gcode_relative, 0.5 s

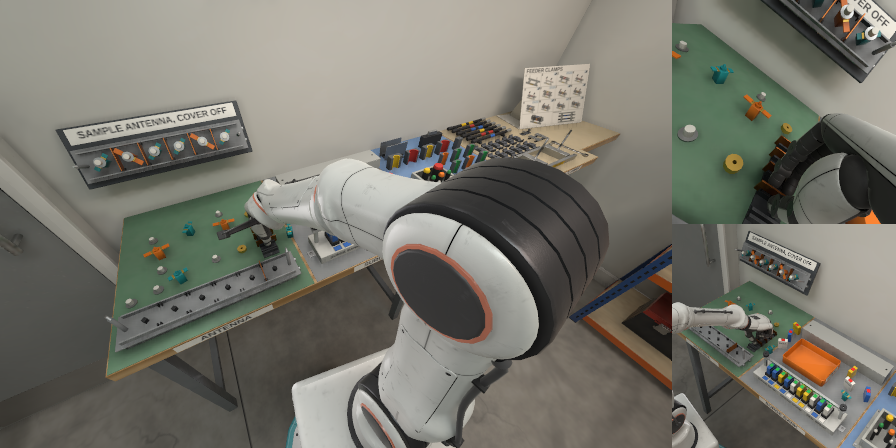R 572 174 36, 9 1 -100, 98 16 9, 6, tips 21 53 177, 33 80 178, 9 81 178, -14 57 94, -30 55 85. Base. Camera 18 131 611, 67 -23 -71, -32 -95 0

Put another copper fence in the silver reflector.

G91 G1 X0.0 Y0.0 Z0.0 A0.0 B0.0 C0.0 S0.0
M100 (thumb) 0.3 6.8 -0.1
M100 (index) 0.0 -5.4 0.0
M100 (middle) 0.0 -5.2 -0.1
